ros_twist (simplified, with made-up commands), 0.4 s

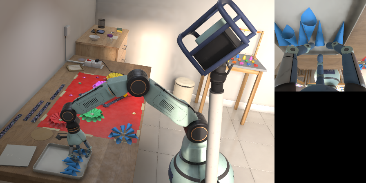R 503 97 787, -25 0 -97, -48 -87 13, 38, tips 0 -27 147, 24 14 147, -23 13 147. Base. Camera 218 1137 1722, 4 -89 -45, -99 -11 13

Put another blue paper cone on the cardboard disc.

twist: {linear: {x: 0.000, y: 0.000, z: -0.025}, angular: {x: 0.00, y: 0.00, z: 0.00}}
gripper: {position: 0.038}
thumb: {thumb_x: 0.000, thumb_y: 0.000, thumb_z: 0.000}
index: {index_x: 0.000, index_y: 0.000, index_z: 0.000}
middle: {middle_x: 0.000, middle_y: 0.000, middle_z: 0.000}
cmd_vel: {linear: {x: 0.000, y: 0.000}, angular: {z: 0.000}}
